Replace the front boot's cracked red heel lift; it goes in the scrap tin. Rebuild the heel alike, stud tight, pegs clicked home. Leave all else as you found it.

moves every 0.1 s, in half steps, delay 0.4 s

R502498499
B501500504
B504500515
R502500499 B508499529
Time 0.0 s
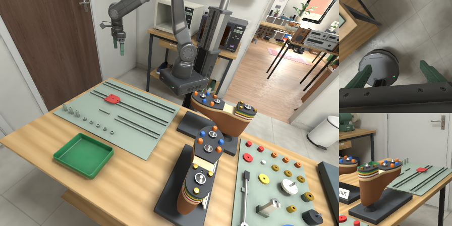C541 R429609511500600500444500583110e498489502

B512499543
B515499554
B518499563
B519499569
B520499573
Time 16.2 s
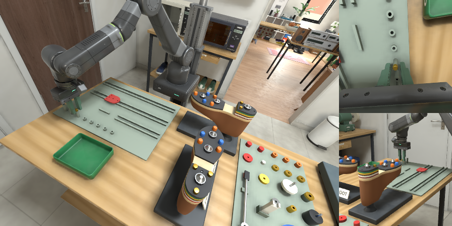C541 R416623374500600501457501410020e479518424

R579454494
R596458493
R607462493
R609466494
R608468494
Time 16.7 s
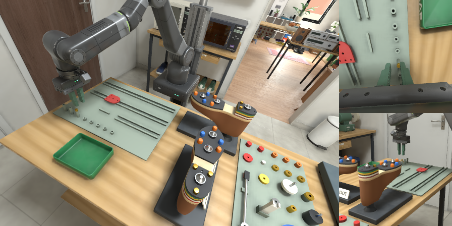C541 R427610373500600500457500409020e488509428

R607470493
R609470492
R609470494
R608470494
R607470493
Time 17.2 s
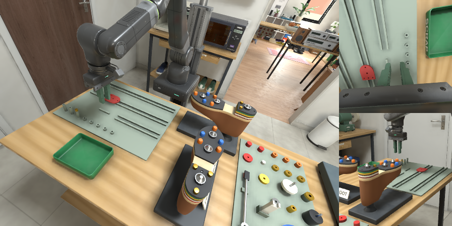C541 R456601371500600500457500410020e506497434

R607470493
R607470493
R608470494
R607468493
R607470493
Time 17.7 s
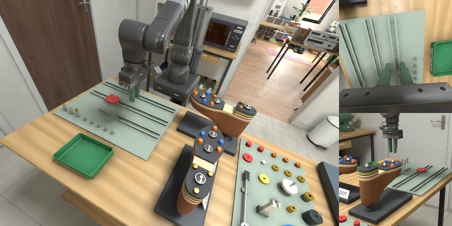C541 R488593368500600501457500410020e521491442

R608470494
R606470495
R605470493
R607472493
R607474493
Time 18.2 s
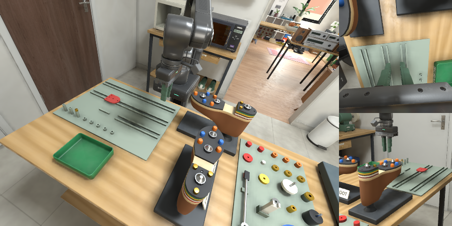C541 R515586366500600501457501410020e532487448

R608476494
R608476494
R608476494
R607478493497500499500
R605482493
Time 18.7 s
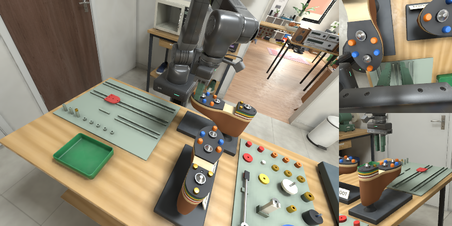C541 R544578364500600501457500410020e541487450

R600488493
R582504495
R558518497
R528530498
R507536501
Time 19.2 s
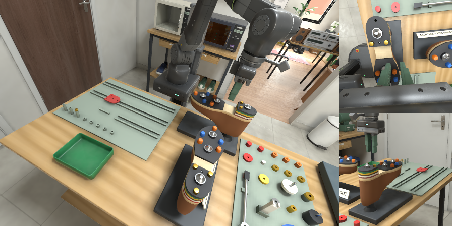C541 R574573362499600500457500410020e551489448

R499534503
R498528501
R498516501
hold
hold
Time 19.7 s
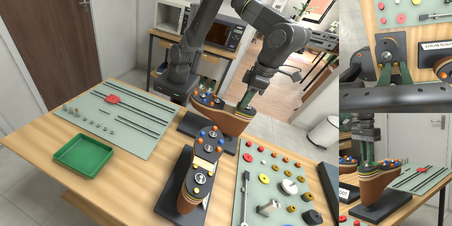C541 R582582361500600500457500410020e556491445

R499496503500500500480
hold
hold
hold
hold
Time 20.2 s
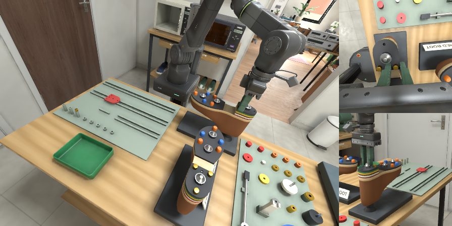C541 R582583361500600500457500410020e556492444

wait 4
R497500503
R495500504
hold
R495500504
hold
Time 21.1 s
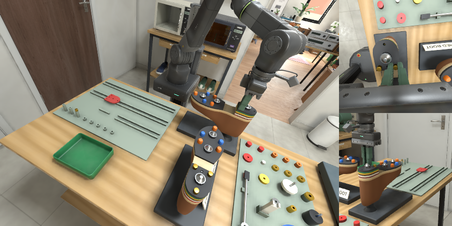C541 R582583361500600500457500410009e556492444

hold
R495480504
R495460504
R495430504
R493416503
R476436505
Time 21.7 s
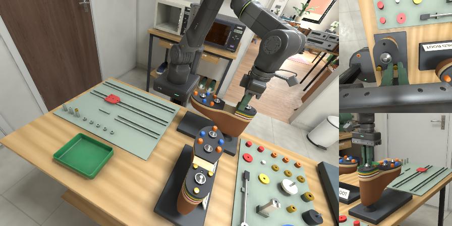C541 R581583361500600500457500410009e556491444

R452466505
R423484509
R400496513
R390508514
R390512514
